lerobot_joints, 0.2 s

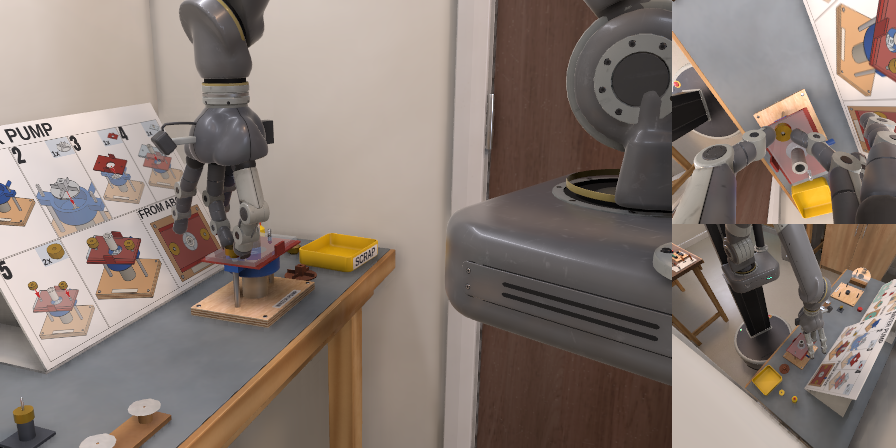R joints -13 27 -3 113 -10 47 4, 547 92 932, 0 0 -100, 99 -14 0, 19, tips 0 -23 175, 30 105 171, 0 19 177, -30 105 171. Torso joints 769. Base. Camera -167 600 1192, 69 -67 -27, -70 -71 -1
{"j1.pos": -13.0, "j2.pos": 26.9, "j3.pos": -2.8, "j4.pos": 112.6, "j5.pos": -10.0, "j6.pos": 47.2, "j7.pos": 4.2, "grip.pos": 12, "thumb_x.pos": 0.0, "thumb_y.pos": -23.1, "thumb_z.pos": 175.2, "index_x.pos": 30.3, "index_y.pos": 104.6, "index_z.pos": 170.8, "middle_x.pos": 0.0, "middle_y.pos": 18.9, "middle_z.pos": 177.4, "ring_x.pos": -30.3, "ring_y.pos": 105.4, "ring_z.pos": 171.2, "t1.pos": 768.5, "forward.pos": 0.0, "left.pos": 0.0, "turn_left.pos": 0.0}

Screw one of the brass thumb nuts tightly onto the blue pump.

{"j1.pos": -18.6, "j2.pos": 27.3, "j3.pos": -9.5, "j4.pos": 112.6, "j5.pos": -5.3, "j6.pos": 47.2, "j7.pos": 28.3, "grip.pos": 0, "thumb_x.pos": 0.0, "thumb_y.pos": -11.9, "thumb_z.pos": 171.2, "index_x.pos": 30.3, "index_y.pos": 97.6, "index_z.pos": 174.8, "middle_x.pos": 0.0, "middle_y.pos": 1.9, "middle_z.pos": 171.5, "ring_x.pos": -30.3, "ring_y.pos": 98.4, "ring_z.pos": 175.2, "t1.pos": 768.4, "forward.pos": 0.0, "left.pos": 0.0, "turn_left.pos": 0.0}
